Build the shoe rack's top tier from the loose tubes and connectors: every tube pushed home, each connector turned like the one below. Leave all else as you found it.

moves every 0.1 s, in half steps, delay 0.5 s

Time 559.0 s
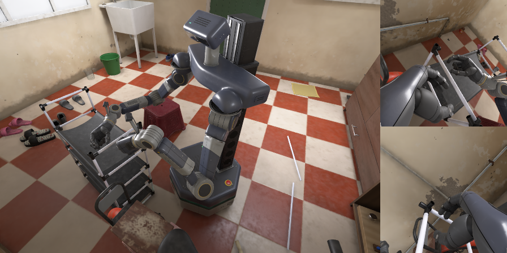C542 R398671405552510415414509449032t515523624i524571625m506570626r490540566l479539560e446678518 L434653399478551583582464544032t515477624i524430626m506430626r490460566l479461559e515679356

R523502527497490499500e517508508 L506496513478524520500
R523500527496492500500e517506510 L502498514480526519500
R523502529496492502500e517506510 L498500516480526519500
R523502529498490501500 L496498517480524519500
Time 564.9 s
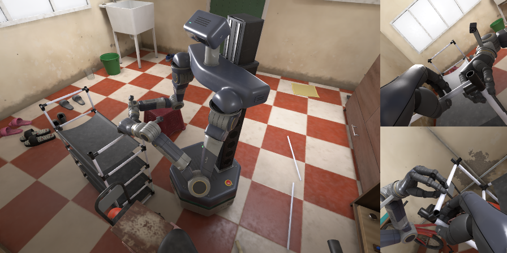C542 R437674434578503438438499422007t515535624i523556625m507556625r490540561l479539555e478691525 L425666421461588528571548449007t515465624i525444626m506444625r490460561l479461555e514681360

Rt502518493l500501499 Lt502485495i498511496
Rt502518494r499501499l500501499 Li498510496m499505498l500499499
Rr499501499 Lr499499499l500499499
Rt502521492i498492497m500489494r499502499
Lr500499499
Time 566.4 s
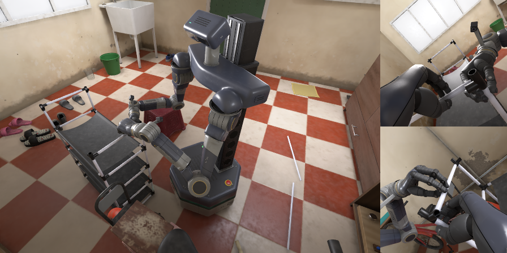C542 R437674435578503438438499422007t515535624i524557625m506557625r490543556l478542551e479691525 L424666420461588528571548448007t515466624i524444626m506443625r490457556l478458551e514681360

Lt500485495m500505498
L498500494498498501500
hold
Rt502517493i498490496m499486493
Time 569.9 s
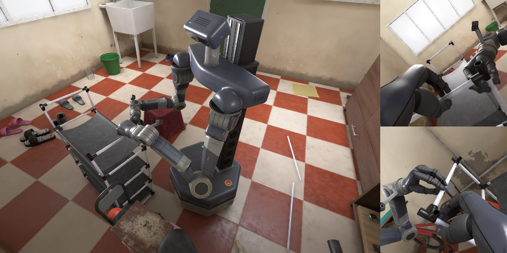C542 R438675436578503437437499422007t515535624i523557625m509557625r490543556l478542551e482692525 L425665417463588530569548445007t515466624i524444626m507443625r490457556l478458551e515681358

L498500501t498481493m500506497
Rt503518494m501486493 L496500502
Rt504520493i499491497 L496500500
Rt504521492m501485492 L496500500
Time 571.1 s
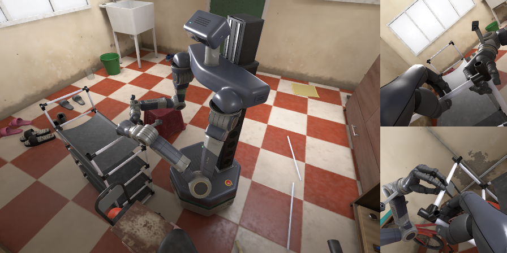C542 R438674436578502437437499422007t515535624i523557625m507557625r490543556l478542551e481692525 L425665417463588530569548445007t515466624i524444626m506443625r490457556l478458551e515680358

hold
hold
hold
R502500499 L502500499
L503500501
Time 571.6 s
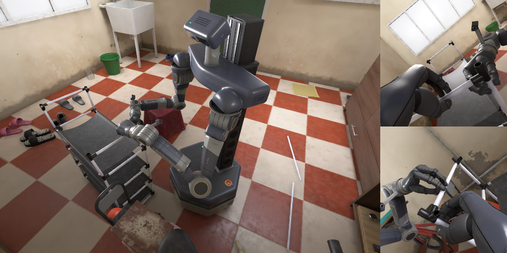C542 R438674436578503437437499422007t515535624i524557625m506557625r490543556l478542551e481692525 L425665417463588530569548445007t515466624i525444626m506443625r490457556l478458551e515680359

R499500498 L503500503
R498500496 L504502505
R498500496 L504502505
R498500496t503521492i498493497m499487493 L505500507
R497500497 L506500508
R497500497 L508502508
R496500495 L508502509
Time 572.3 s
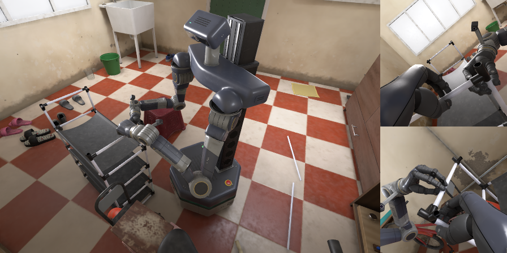C542 R438674436578502437437499422007t515535624i524556625m506557625r490543556l478542551e481692525 L425665417462588529569548445007t515466624i525444626m506443625r490457556l478458551e515681359

R496500495 L508500509t500481493i497513495m500507497
hold
hold
Rt503523492i499495498m499489494
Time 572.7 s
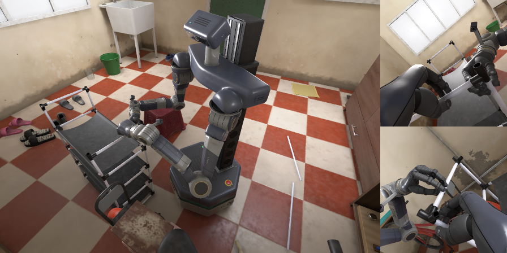C542 R438674435578503438438499422007t515533624i523555624m506555625r490543556l478542551e480691525 L425665417462588529569548446007t514466624i524444626m506443625r490457556l478458551e515681359

R497500497 Lt502482494m500506497
L507500510
R494500496 L507502512
L509502511i497512495
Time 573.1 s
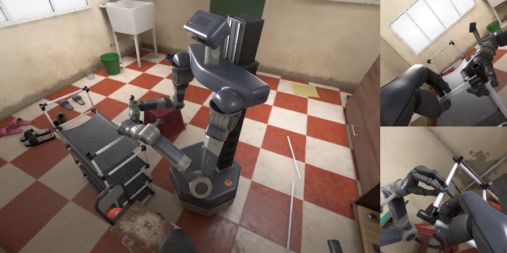C542 R438674435579503438438499421007t515532624i523555624m506555625r490543556l478542551e479691525 L426665418462588529569548446007t513466624i524444626m506443625r490457556l478458551e515681359

R494500496 L510502513t503482494
R493500494i499496499m500490495 L510502513e500498496
R493500494 L510500513t504482494
L509500511
L510502513502504499500
Rt503522493i500498499m500492495
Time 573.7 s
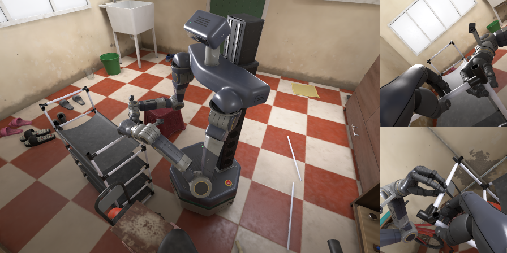C542 R437674434579503438438499421007t515532624i523554624m505554624r490543556l478542551e479691525 L426665418462588529569548446007t512466624i524445626m506443625r490457556l478458551e515681359

Rt503521493i500499499 Lt506482494
Rt502516496m500495497 Lt505486496i498509497m500504498
R497500499t501506499i500499500m500498499 L507500510t502495499i499503499m500501499
R498500501t500500499i500501500m500501500 L505500507t500501500i500499500m500499500
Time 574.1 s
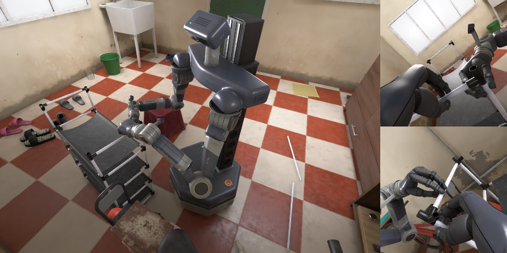C542 R437674434579503438438499421007t515531624i523554624m505554625r490543556l478542551e478691525 L426665418462588529569548446007t512466624i524445626m506443625r490457556l478458551e515681358

R503500501t500499499i500503500m500503500 L502502504t500502500i500498500m500498500
R504498500t500498499i500504500m500504500 L501502502t500503500i500497500m500497500
R503498501t500497500i500505501m500505501 L501500502t500504500i500496500m500496500
Rt500492500i500512501m500514501r500498503l501498504 L500498500t502510500i500487499m500489500r500502504l500502504
Rt500495500i500512501r500499503l500499503 Lt502507500r500501503l500501503
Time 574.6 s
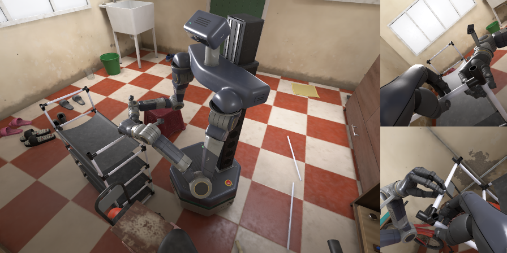C542 R437674434578503438438499422009t515529625i523554624m505553624r490543556l478542551e478691525 L426665419462588529569548446008t512466624i524444626m507443625r490457556l478458551e515681358

Rt500497500m501510500r500498506l501498506 Lt503505500r500502507l501502506
Rt500501500i501505501r500499503 Lt502501500i500497500r500501504l501500504
Rr500500502l500500503 Lr500500504
Rr500500502l500500502 Lr500500502l500500502e498516525
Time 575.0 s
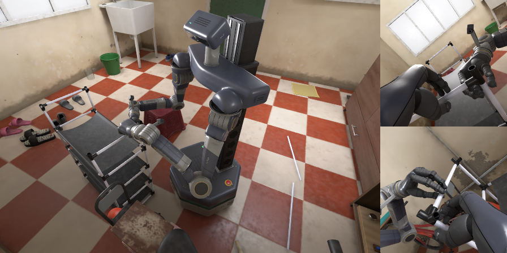C542 R437674434578503438438499422015t515527624i523557624m505557624r490543556l478542551e479691525 L426666419463588530568548445014t512470624i524441626m507440625r490457556l478458551e515681358

Lr500500502l500500502e494530548
R503500501r500500502l501499502 Le493532555
Rr500500502l501500501 Lr500500502l500500501e492526553
Rr500500502l501500501 Lr500501501e492522553
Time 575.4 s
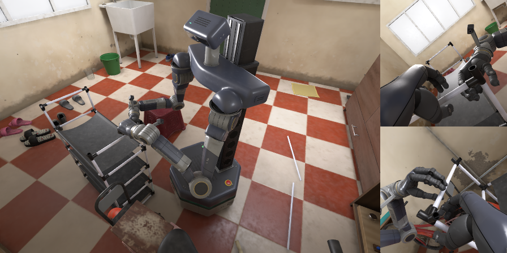C542 R437674434578503437437499422032t515523624i523570625m506570625r490541562l479539557e479691525 L426666419463588530568548445032t515477624i524429625m507430625r490459562l479460557e515681358

Lr500501501e492520551
Rr500499501 Lr500501501l501501501e490516548
Rr500499501 Le491512545
Le493510544
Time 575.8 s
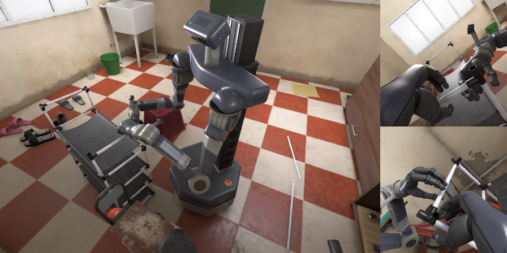C542 R437674434578503437437499422032t515523624i524570626m506570625r490541564l478539559e479691525 L426666419463588530568548445032t515477624i524430625m507430625r490459564l478460559e514685366

Le492508543
Le492506543
Le491504541
R499498503t500499500i500501500m500501500 L506490498t500491500i500508500m500508500
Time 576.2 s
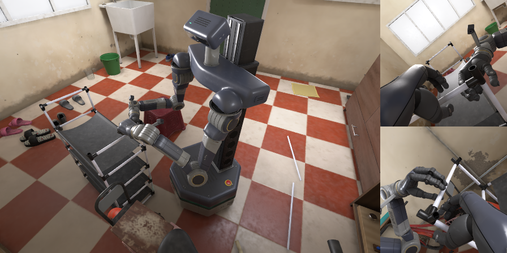C542 R437674434578503438438499422032t515523624i524570626m506570625r490541565l479539559e479692525 L426666419463588530568548445032t515477624i524430625m507430625r490460566l479461559e512690378

R492498508 L512478493t500488500i500511500m500511500e485496506
R487498510 L528478484t500489500i500511500m500511500
R486498513e486490513 L548490480t501495498i500502499m500502499r500500499l500500499
R485498515e484490513 L559512475496500502500t502483494i499508497m499507497r500500497l500500498
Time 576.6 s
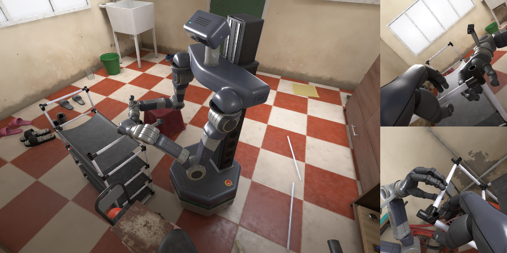C542 R437674434578503438438499422032t515523624i524570626m506570625r490540566l479539559e479691525 L426666419463588530568548445032t515477624i524430625m507430625r490460566l479461560e511692387

R479498518e481490512 L561534476490502502500t500497499i500502499m500502499r500500499l500500499
R474498515 L557558480482504503500t501487496i499508498m499508498r500499499l500499499
R470498511 L549576483474504505500t502481491i498511496m499511495r500499498l501499498
R470498500500502500500 L541586485470504506500t499506503i500498502m500498502r500500501l500500501
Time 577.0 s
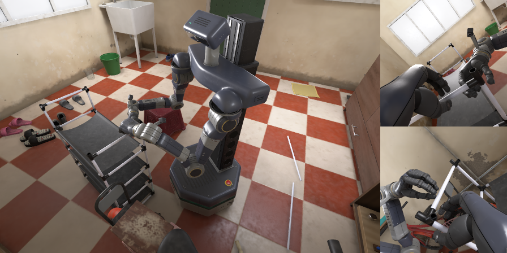C542 R435674436578502438438499422034t515523624i524571626m506571625r490540566l479539559e478691526 L430662417463588530568548445010t515466624i524440625m507441625r490460566l479461560e509692390

R468496487500504500500 L537588484470504506500t499508503i500496502m501496502r500500501l500500501
R467496475500504500500 L530584489472500510500t500507503i500497501m501496502r500500499l500500499
R468498466502504499500 L525576498474496511500t500506502i500499501m501497502r500500501l500500501
R471498462502504499500 L520566507476490515500m500498501
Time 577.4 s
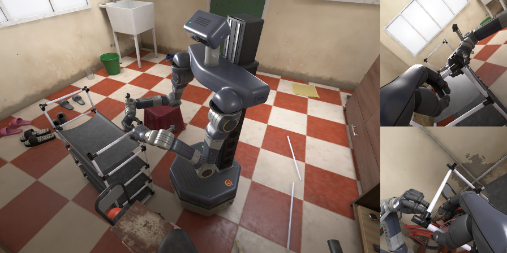C542 R430674439578503437437499422034t515523624i524571626m506571625r490540566l479539559e474689528 L441670412461589524567545441000t516458621i523444624m506445623r490460565l479461558e522696393

R470496461502504499500e463486490 L514556513478484520500
R470496461500506500500e463486490 L511544521478480520500
R469496463500506500500 L508532529477480518500
R469496463501506497500 L505518543473486514500
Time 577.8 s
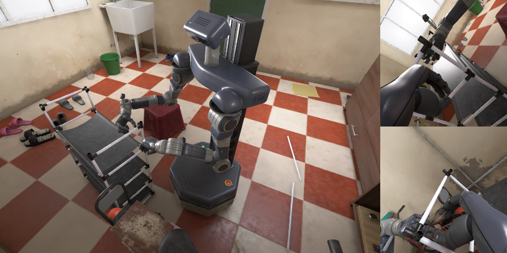C542 R422674436577503436436499423034t515523624i524571626m506571625r490540566l479539559e466686528 L450691408455589502564534431003t515461623i523443625m506444624r490459564l479460558e543698403

R468498461 L505506552469492509500
R470498461500504500500 L507490556467500510500
R471496462500506500500 L510480554467508510500
R471496462502506499500 L510474554468512512500
